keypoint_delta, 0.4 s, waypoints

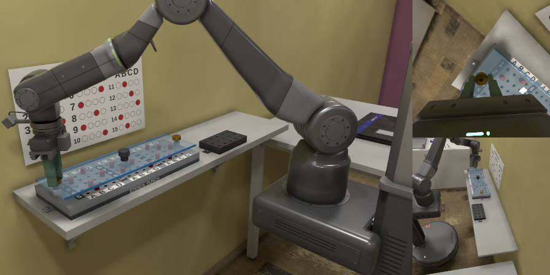R -365 421 811, 0 100 0, -3 0 100, 29. Base. Camera 498, 0 36 93, 100 -1 0

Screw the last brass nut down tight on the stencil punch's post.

R500500500491500514508500486
